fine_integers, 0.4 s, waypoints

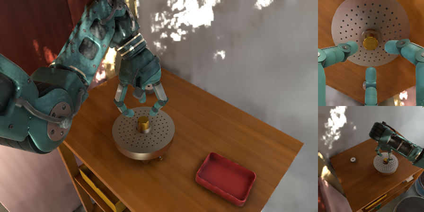R 474 105 161, 0 0 -100, -20 98 0, 47, tips 0 -31 152, 28 16 152, -28 16 152. Camera 152 -213 583, 57 46 -68, 64 -77 0
47414,10529,16094,-3193,31235,-64,4689,0,-3081,15238,2796,1614,15204,-2784,1607,15210

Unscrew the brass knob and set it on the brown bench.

47391,10349,12775,438,31411,58,3290,0,-2682,15140,2314,1354,15057,-2251,1346,15063
